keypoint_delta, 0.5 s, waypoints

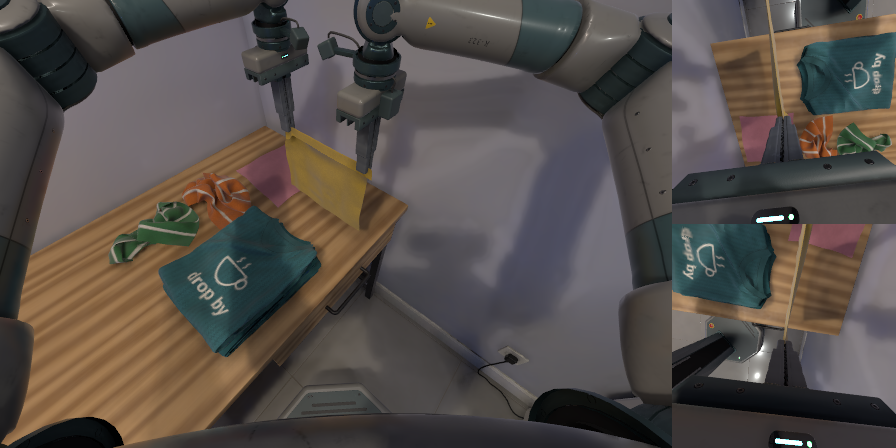R 58 352 426, -1 100 0, 64 0 77, 2. L -115 352 573, 0 100 0, -64 0 -77, 2. Base. Head -3 52. Camera 1481, 0 79 61, 100 0 0

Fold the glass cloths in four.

R502501501502500503496500496 L500501501503500504497500497 B488520545
